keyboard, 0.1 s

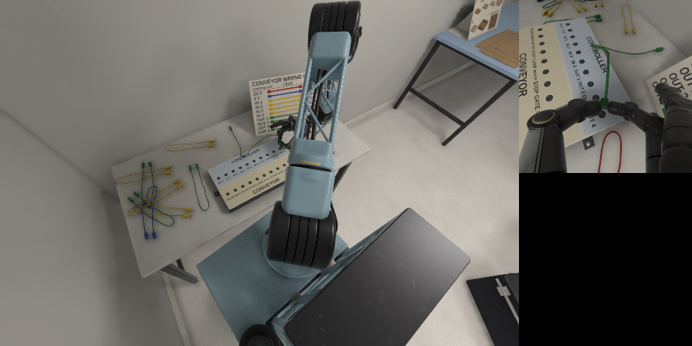R 102 872 740, -73 68 -9, -11 1 99, 7, tips 0 -18 157, 30 93 177, 0 12 160, -30 94 177. Base. Head -37 58. Camera 969, 0 85 53, 100 0 0

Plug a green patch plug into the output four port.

> d1 f2 x7
